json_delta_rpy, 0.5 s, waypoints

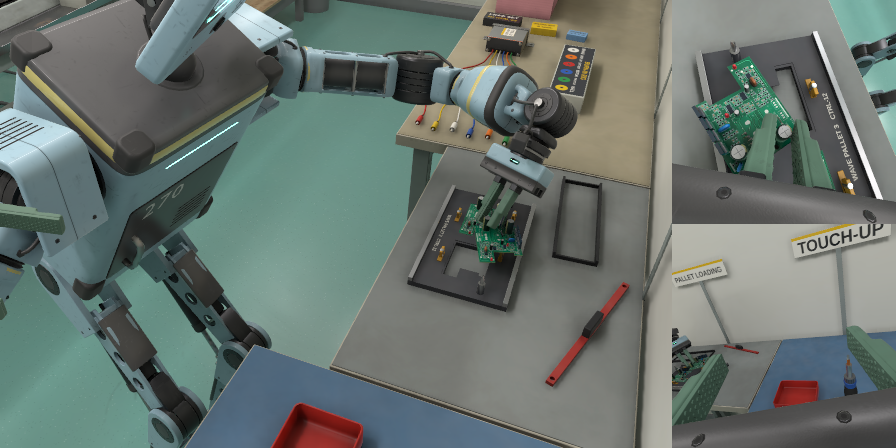R 331 -412 1207, 90 44 -7, 44 -90 -1, 110. L 574 265 927, -17 -62 -77, -96 29 -2, 15. Camera 835 -645 1624, -42 66 -62, 84 54 1

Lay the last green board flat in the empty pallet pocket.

{"right": {"position": {"x": -0.8, "y": -0.4, "z": 0.1}, "rotation": {"roll": 0.0, "pitch": 0.2, "yaw": 0.0}}, "left": {"position": {"x": -27.5, "y": -10.6, "z": -18.1}, "rotation": {"roll": 0.1, "pitch": -0.2, "yaw": -18.3}, "grip": 0.08}}
